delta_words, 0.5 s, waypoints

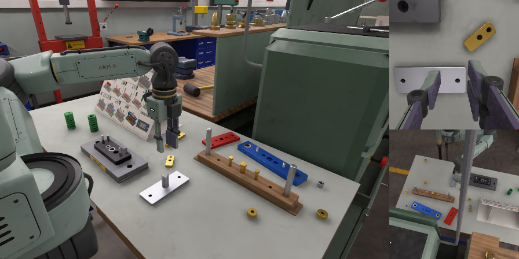R -76 374 609, -1 100 0, 69 1 72, 32. Base. Camera 485, 1 47 88, 100 -2 0

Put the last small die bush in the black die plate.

R right 196 down 9 near 43 tipaway 0 B500500500
